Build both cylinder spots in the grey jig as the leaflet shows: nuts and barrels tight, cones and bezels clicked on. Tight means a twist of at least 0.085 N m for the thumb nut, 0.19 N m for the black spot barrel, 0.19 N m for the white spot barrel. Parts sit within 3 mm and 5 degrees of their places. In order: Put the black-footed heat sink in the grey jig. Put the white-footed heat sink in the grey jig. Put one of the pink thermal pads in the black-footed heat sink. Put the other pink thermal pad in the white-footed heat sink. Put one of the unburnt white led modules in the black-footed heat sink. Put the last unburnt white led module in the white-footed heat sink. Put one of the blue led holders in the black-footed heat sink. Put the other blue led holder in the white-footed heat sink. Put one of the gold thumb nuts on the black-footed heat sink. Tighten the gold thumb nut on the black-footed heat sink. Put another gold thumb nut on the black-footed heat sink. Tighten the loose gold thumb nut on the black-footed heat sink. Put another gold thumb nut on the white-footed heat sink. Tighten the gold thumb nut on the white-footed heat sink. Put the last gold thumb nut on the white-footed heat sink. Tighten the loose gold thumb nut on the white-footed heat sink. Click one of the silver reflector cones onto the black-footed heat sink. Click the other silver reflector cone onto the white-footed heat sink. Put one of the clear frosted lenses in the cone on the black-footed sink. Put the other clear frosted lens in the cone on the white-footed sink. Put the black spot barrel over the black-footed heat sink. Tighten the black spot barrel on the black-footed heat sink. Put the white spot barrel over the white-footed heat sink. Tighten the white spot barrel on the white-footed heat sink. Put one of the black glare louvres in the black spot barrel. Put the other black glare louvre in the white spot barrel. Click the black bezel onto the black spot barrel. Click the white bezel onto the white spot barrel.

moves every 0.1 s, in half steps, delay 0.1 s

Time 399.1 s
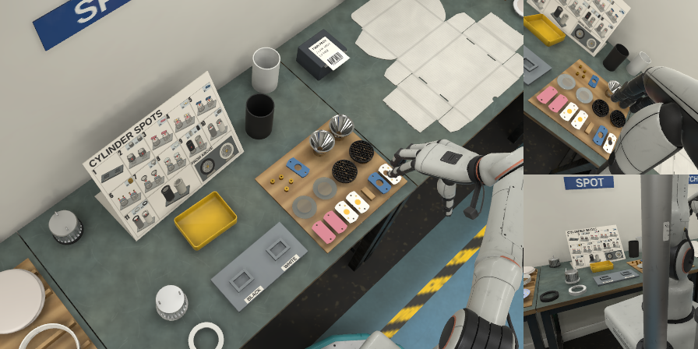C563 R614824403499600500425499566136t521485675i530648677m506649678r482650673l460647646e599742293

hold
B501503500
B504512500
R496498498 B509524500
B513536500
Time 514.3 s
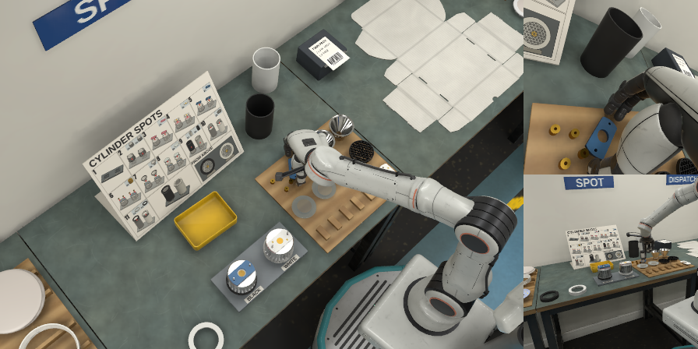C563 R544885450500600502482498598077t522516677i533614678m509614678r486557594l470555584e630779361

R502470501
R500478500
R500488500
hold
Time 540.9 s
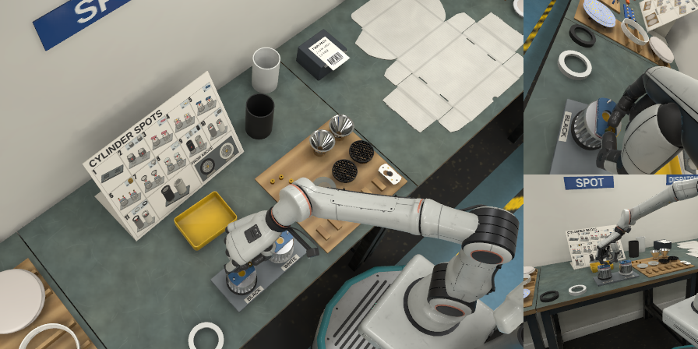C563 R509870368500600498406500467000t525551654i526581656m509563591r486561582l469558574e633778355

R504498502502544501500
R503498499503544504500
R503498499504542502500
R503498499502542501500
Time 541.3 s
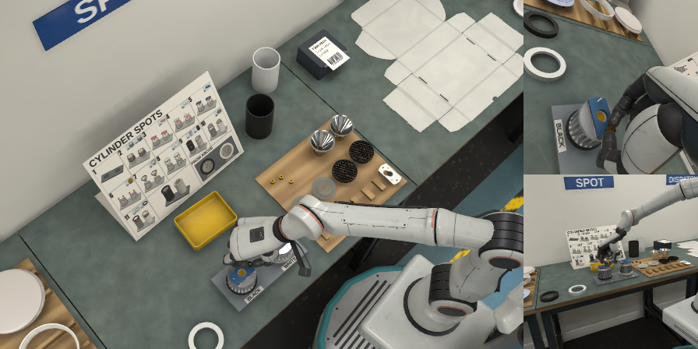C563 R510871368500600498400500501000t525551654i526581656m509563591r486561582l469558574e640778352

R503498499500542500500
R503498499500542500500
R503498499503544499500
R503498499503546499500
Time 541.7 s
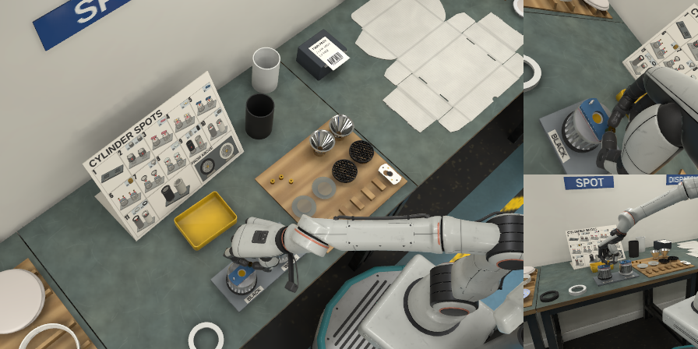C563 R510871368500600498406501533000t525551654i526581656m509563591r486561582l469558574e642778352

R502500501503548499500
R502500501503558499500
R503498499501572498500
R503498499501580498500
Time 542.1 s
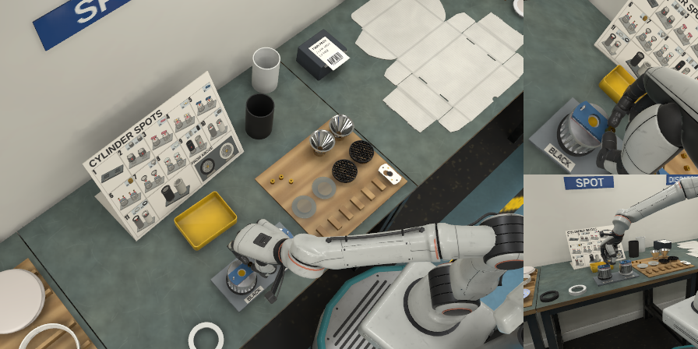C563 R510871368499600498426501567000t525551654i526581656m509563591r486561582l469558574e638778352

R501498498502584496500
R501500498502584496500
R502500496502586496500
R501498498502586496500
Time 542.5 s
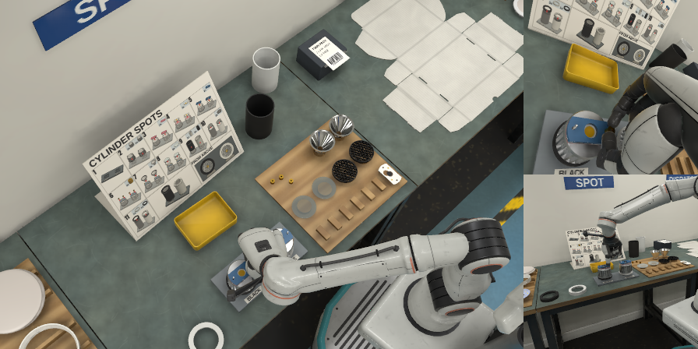C563 R511871368499600498479501598000t525551655i526581656m509563591r486561582l469558574e623780349

R501500498502584496500
R501500498499558497500
R501500498499526497500i500498499
Rt500501500i500499500
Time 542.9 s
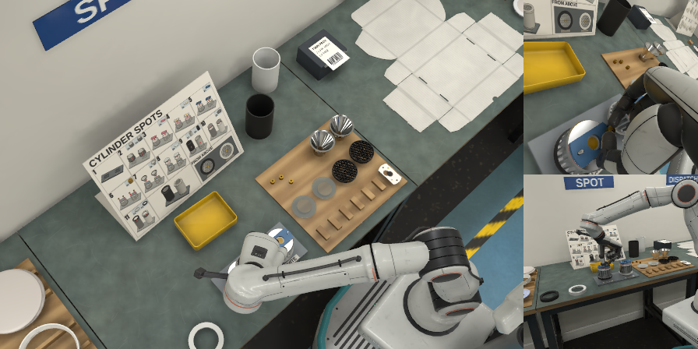C563 R511871367498600499536501593000t525551655i526581656m509563591r486561582l469558574e606786347

Rt500499500i501500500
Ri500501500
Rt500498500i500501500
Rt500497500i499502500
Rt500496500i499503500
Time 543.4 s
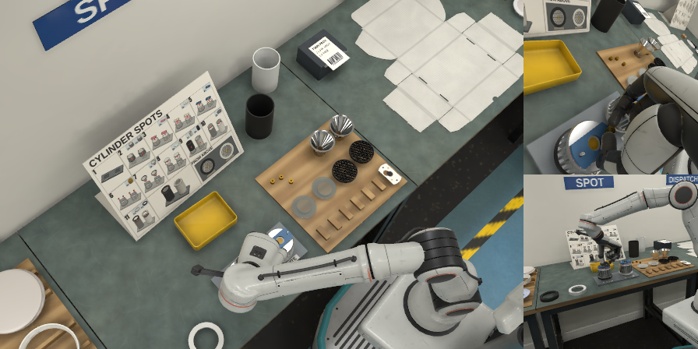C563 R511871367500600499538501592002t525550655i526583656m509563591r486561582l469558574e604786347

R502498501
Ri500502500m500499504r500499502l500499502
Rm500499508r500498506l500498505
Ri500501500m500500509r500500506
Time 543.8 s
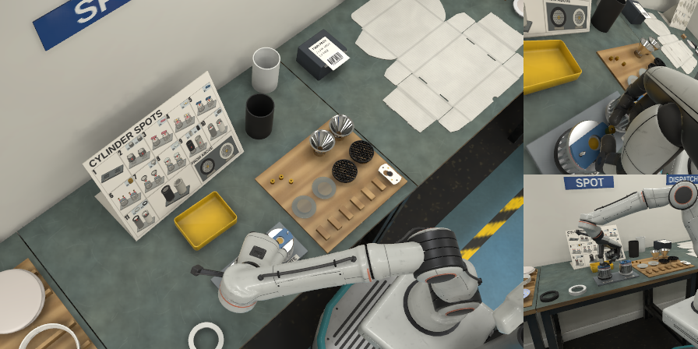C563 R511871367500600499538501592007t524546655i525586656m509563592r486560582l469558574e604786347

Rm500500508r500501505
Rm500499505r500500503l501500502
Rm499500503r500500503l501500502
Rm499500502r500499502l500500502
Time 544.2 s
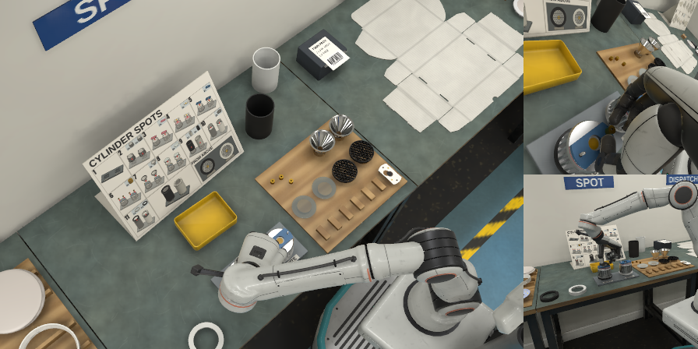C563 R511871367500600499538501592007t524546655i525587657m509561603r486560589l469556579e604786347

Rr500499502l500500502
R502494501500488500500l500500502
R502486501500472500500r500499502l501500502
R504486502500450500500l501500502
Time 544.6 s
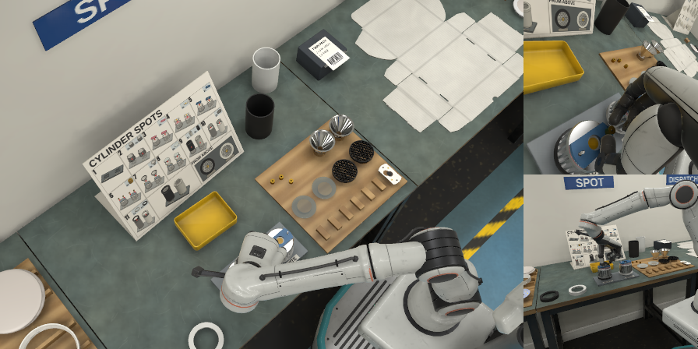C563 R510870367500600499532501595007t525546655i525587657m509561605r486558592l469556582e605786347

R503492504500428500500r500499501
R503496504499416502500l500499501
R503496504499414502500
R504496502500412504500
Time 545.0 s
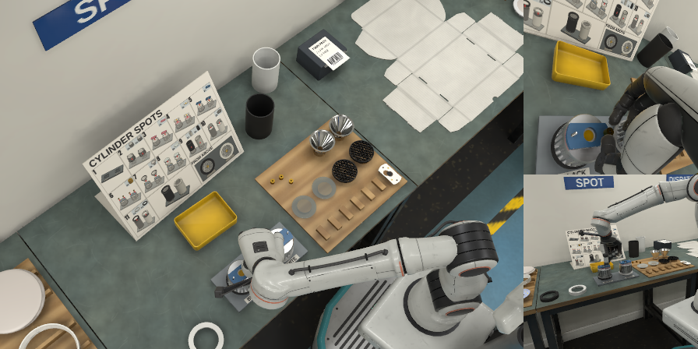C563 R511869368502600499478501597007t525546655i525587657m509561605r486557594l470556584e619781349

R501498503500414504500
R501496503498422504500
R501496503498434504500
R501496503498440504500
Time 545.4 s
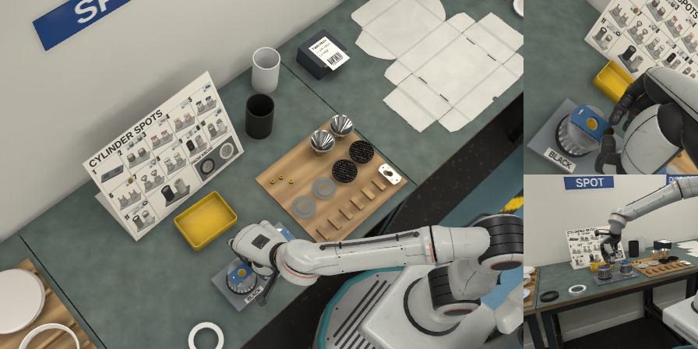C563 R510869368502600500425502566007t525546655i525587657m509561605r486557594l469555584e636778352

R501496503498446504500
R501496503498454504500
R501496503498458504500
R500498504498458504500
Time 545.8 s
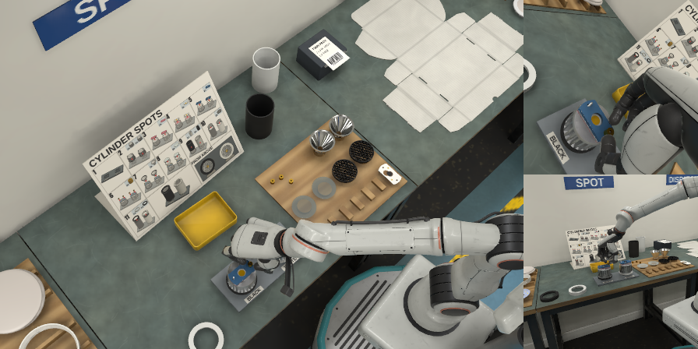C563 R510869368501600500405501532007t525546655i525587657m509561605r486557594l469555584e641778352

R500500504497458501500
R501500503497460501500
R501498503497460501500
R499496502499458502500
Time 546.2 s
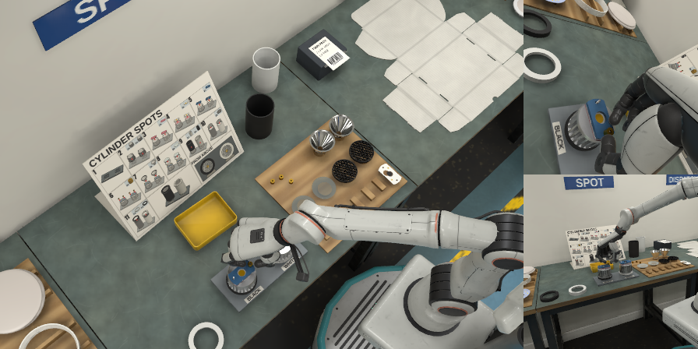C563 R510869368501600500400501500007t525546655i525587657m509561605r486557594l469555584e640778352

R499498502497454501500
R500500500498450499500
R500500500498448499500
R500498500497442501500
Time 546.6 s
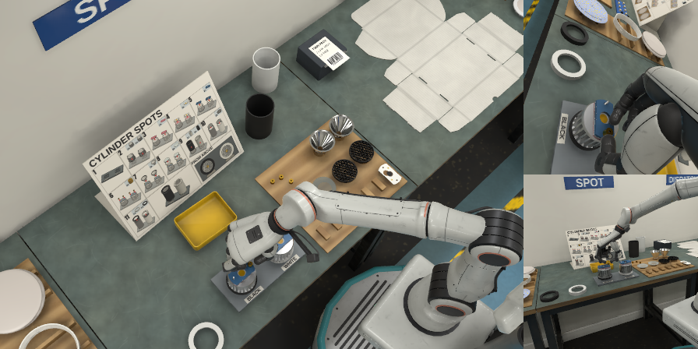C563 R509869368500600501407501463007t525546655i525587657m509561605r486557594l469555584e635778354

R499498502496434498500
R499500502496426498500
R498500499496418498500
R501500498497416496500
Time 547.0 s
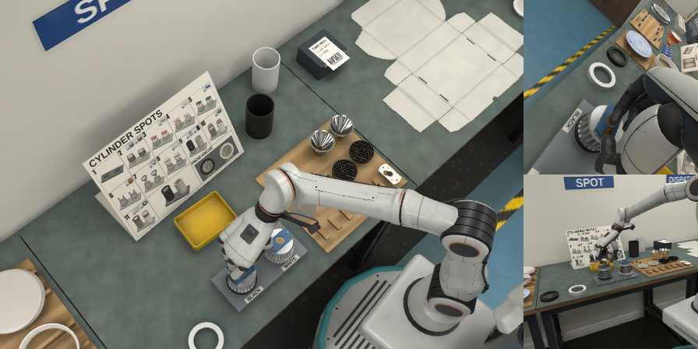C563 R509868368499600500438500421007t525546655i525587657m509561605r486557594l469555584e622780359

R501500498499414497500
R501502498499418497500
R501504498497442496500
R503508499497466496500
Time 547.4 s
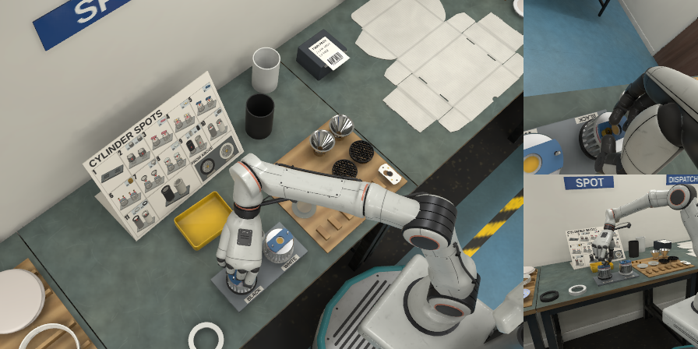C563 R508868367498600500495500400007t525546655i525587657m509561605r486557594l469555584e604787366

R503504499499484497500
hold
hold
Rt500503500i500497500
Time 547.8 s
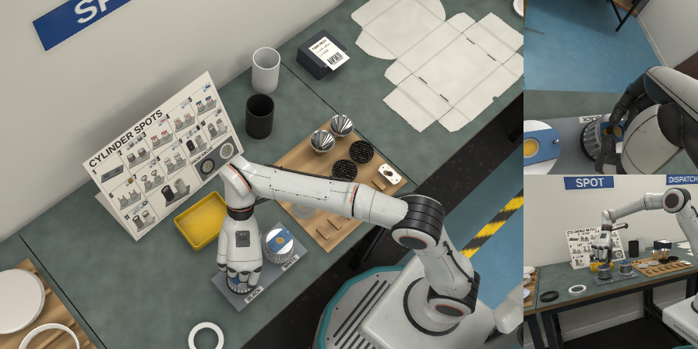C563 R508869367499600499506499400007t525546655i525587657m509561605r486557594l469555584e599790367

R504498502t500505500i500495500
hold
Rt500503500i501495500
Rt500498500i501495500
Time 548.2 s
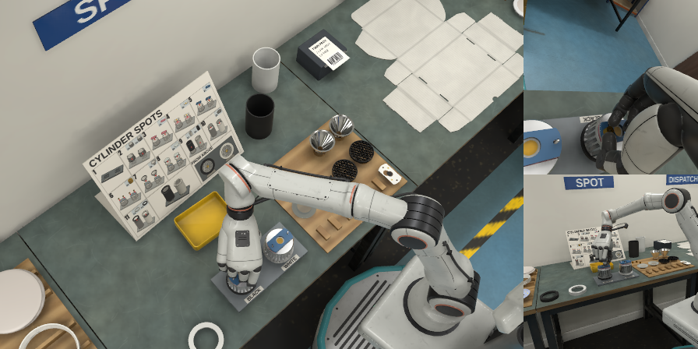C563 R508870367499600499505499400001t525550655i525584657m509561605r486557594l469555584e599791367

Ri501494500
Rt500502499i500498498
Rt500507497i500496497m500501497r500500497l501501497
Rt501510496i501494496m500500495r500500496l501501496
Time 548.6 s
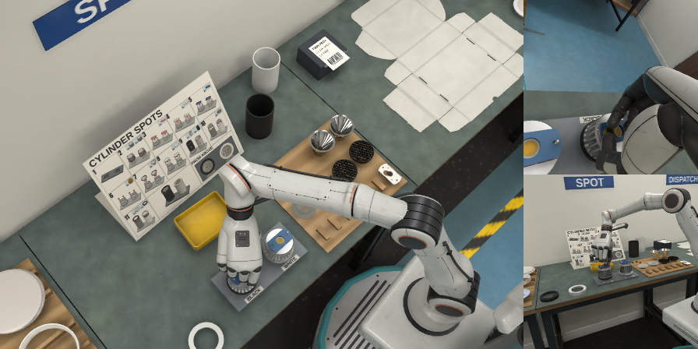C563 R508870367499600499505499400000t524549655i526580657m509561605r486557593l469555584e598791367

Ri501493496r500500496
Rt501509497i501492496m500500495r500500496l501501496
Rm500500496r500500496
Rm500500496r500501496l501501497
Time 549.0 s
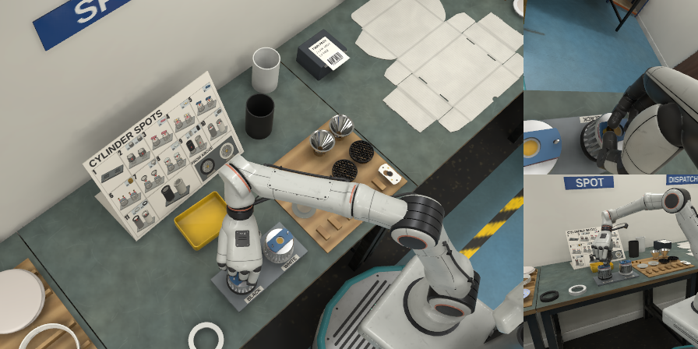C563 R508870367499600499505499400000t524552654i526580656m509562598r486557588l470557579e598791367

Rm500500496r500501496l500501497
Rm500500496r500501496l500501497
R503500499500508500500m500500496r499501496l500501497
R504500500500540500500m500501496r499501497l500501497
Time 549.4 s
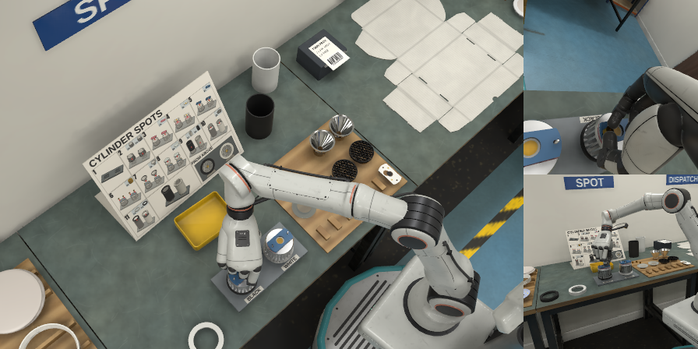C563 R508870367499600499505499400000t524552654i526580656m509562593r486558583l470558575e599790367

R504500502500570500500
R505498503499582502500t502508497m500502498r500502498l500501499
R505498503501584503500
R505498503501586503500
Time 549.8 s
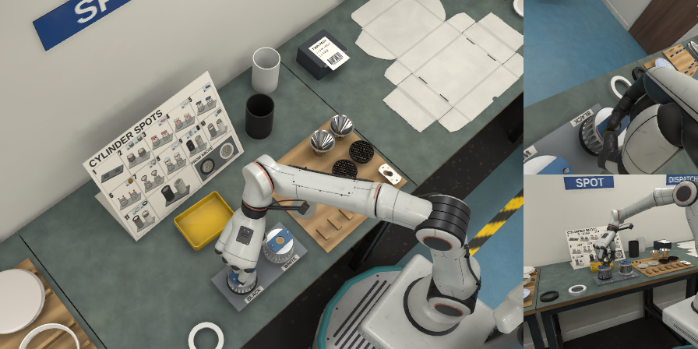C563 R509870368501600499455500411000t523552654i526579656m509564589r486560580l469560572e610785364

R504498502500584504500
R504498500502576505500
R506498501502568505500
R504498500502560505500
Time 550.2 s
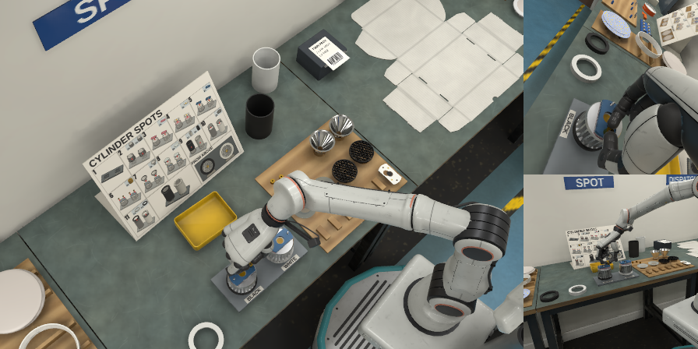C563 R509870368501600499412500452000t523552654i526579656m509564589r486560580l469560572e627779357

R504500500501552503500
R504500500502546501500
R504500500502544501500
R503500499502542501500
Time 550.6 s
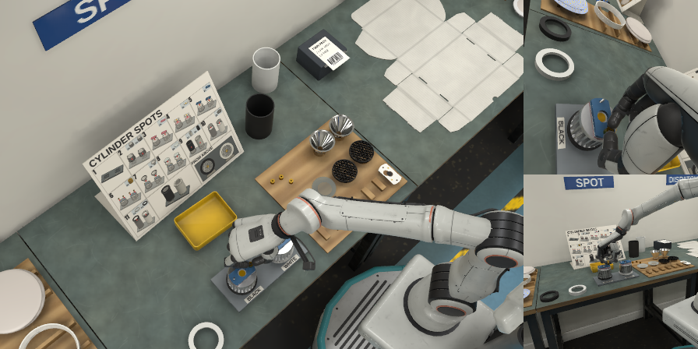C563 R509870368500600498401500490000t523552654i526579656m509564589r486560580l469560572e637778353

R503500499502542501500
R503500499502542501500
R504500497502540501500
R503500499502542501500
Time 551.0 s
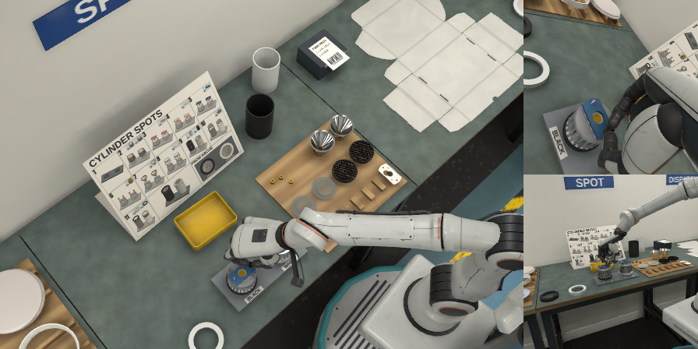C563 R510870368500600498403500522000t523552654i526579656m509564589r486560580l469560572e642778352

R503500499503544499500
R501500498501546498500
R501500498501548498500
R501500498503560499500t504508497r499501499
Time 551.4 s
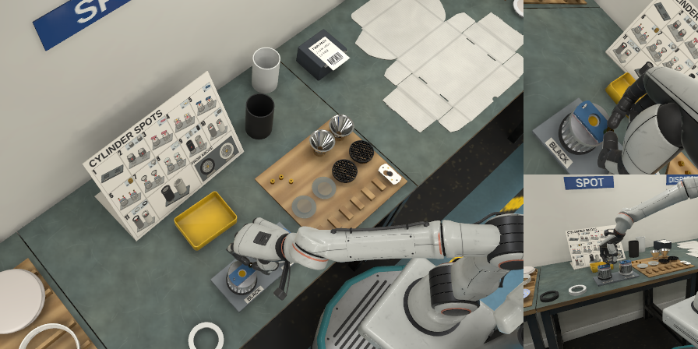C563 R510870368499600498416500554000t523552654i526579656m509564589r486560580l469560572e642778352

R503500499503574499500
R501500498501582498500
R499500497501582498500
R499500497502584496500
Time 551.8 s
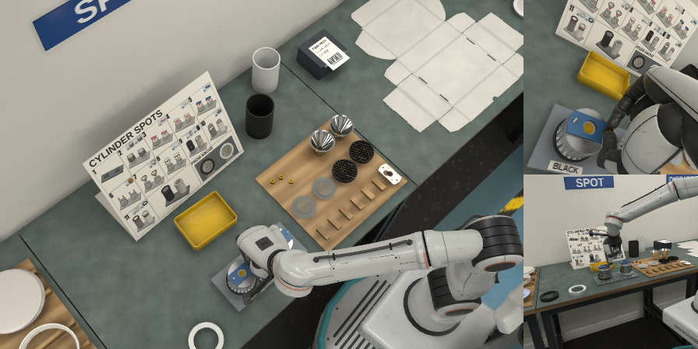C563 R511870368498600498458501591000t524552654i526579656m509564589r485561579l469560572e632778351

R502500496500586496500
R502502496500584496500
R499502497500582496500
R499502497500556496500
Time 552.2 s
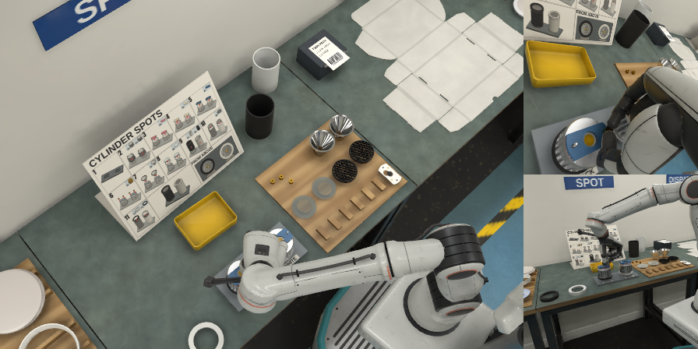C563 R511870367498600499521501598000t525552654i526579656m509564589r485561579l469560572e613783348

R500502500499522497500t502507497i501494497
Rt501503499i501497499
Rt500499500i500501500
hold
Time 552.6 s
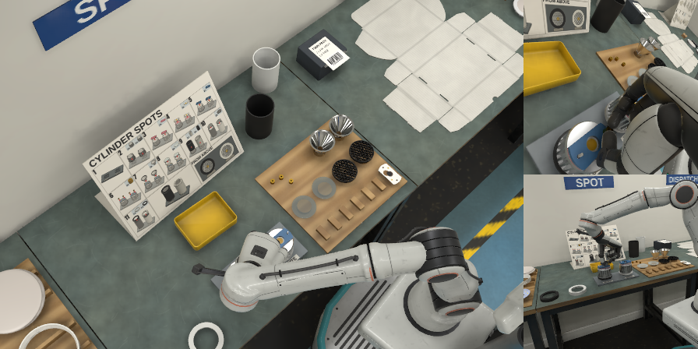C563 R511870367499600499538502592000t525552654i526580657m509564589r485561579l469560572e605786347

Rt500498500i499501499
Rt500497500i499501500
Rt500495500i499504500m500500501r500500501l500500501
Ri499505500m500499507r500499502l500500504
Rt500498500m500499508r500497509l501497507
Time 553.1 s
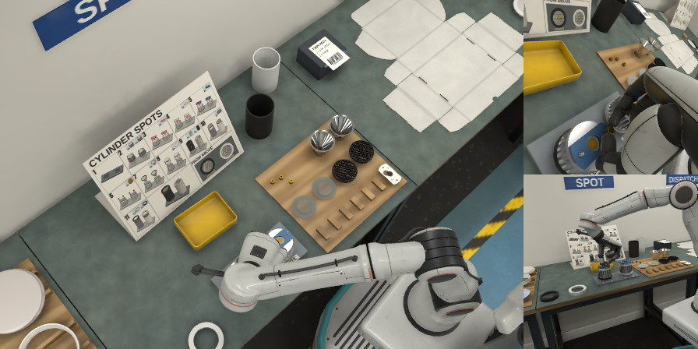C563 R511870367499600499538501593006t525547654i525585656m509564590r485561580l468560573e604786347

Rm500500508r500498506l501496508
Rm500501506r501496506
Rm500500503r501498505l501500502
Rm500500503l501500502
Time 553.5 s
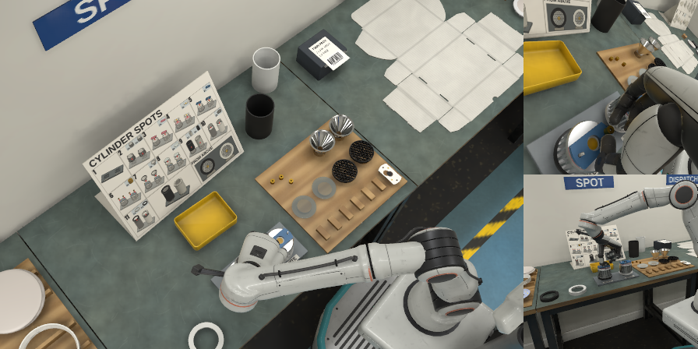C563 R511870367499600499538501593008t525546654i525588656m509563600r486556589l469556581e604786347

Ri500499500m500500503l501500502
Rm500500503r499501502l500500502
Rm500500503r499501502l500499502
R502494501501488498500m500499502
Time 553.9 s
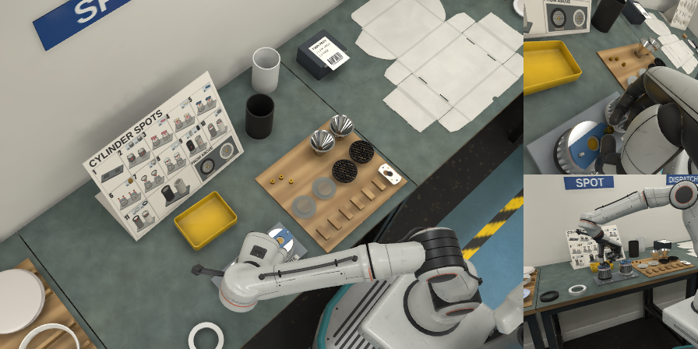C563 R511870367499600499538501593008t525546654i525587657m509563603r486556592l470556584e604786347

R502490501501470498500m500499502
R504492502500448500500
R503494504500426500500
R503496504499414502500
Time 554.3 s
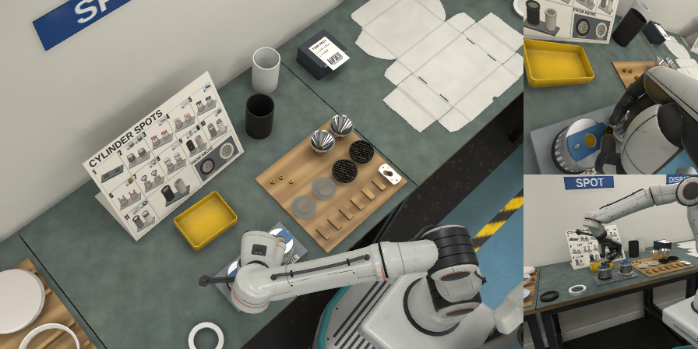C563 R511869367501600499509501600007t525546654i525587657m509562605r486557593l469555585e610784347

R503496504498412504500
R502496501498414504500
R501496503500414504500
R501496503500424504500
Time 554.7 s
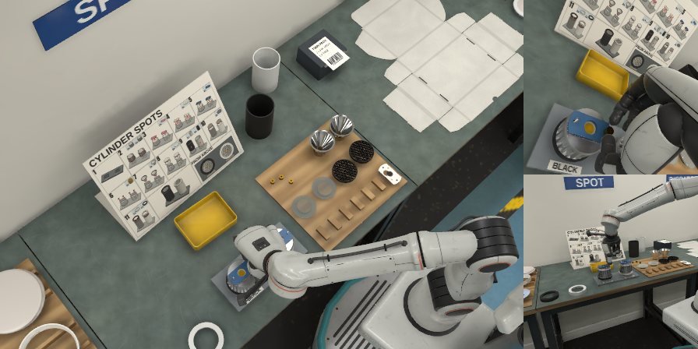C563 R510869368502600499445502584007t525546654i525587657m509562605r486557593l469555585e629779351

R503496504498434504500
R501496503498440504500
R501496503498446504500
R501496503498454504500
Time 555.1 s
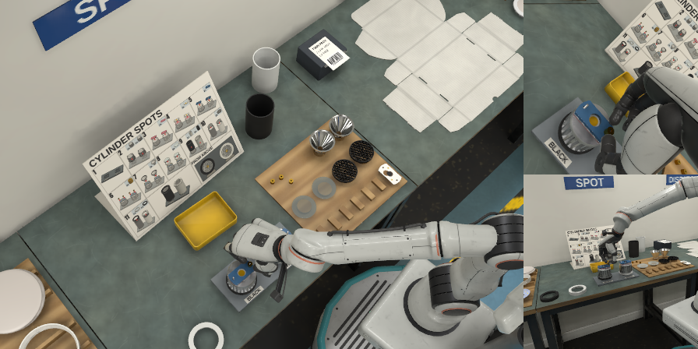C563 R510869368502600500411502547007t525546654i525587657m509562605r486557593l469555585e640778352

R501496503498458504500
R501498503498458504500
R500498504497458501500
R500498504497460501500
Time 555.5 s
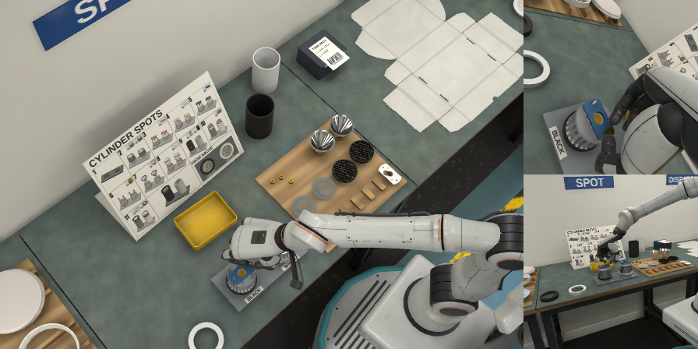C563 R510869368501600500401501514007t525546654i525587657m509562605r486557593l469555585e642778352

R499498502497460501500
R499498502499458502500
R502500501498454499500
R500498500498448499500
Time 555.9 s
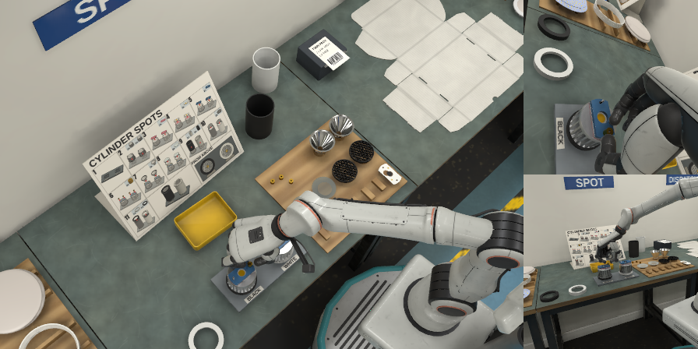C563 R509869368500600501402501482007t525546654i525587657m509562605r486557593l469555585e638778353

R499498502497446501500
R499498502496442500500
R500498500496432498500
R498500499498426499500
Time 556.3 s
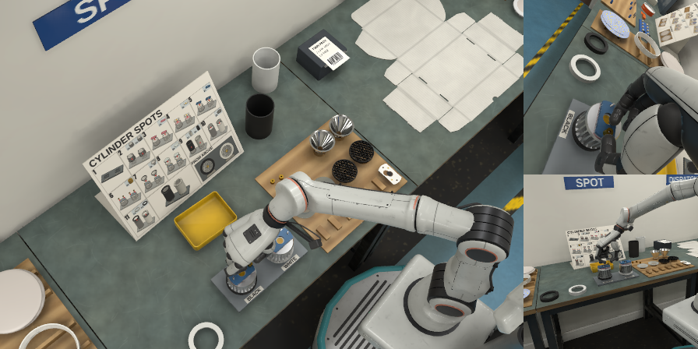C563 R509868368500600500419500442007t525546654i525587657m509562605r486557593l469555585e629779356

R500500500498420499500
R500500500497414496500
R501500498497412496500
R502502496497420496500
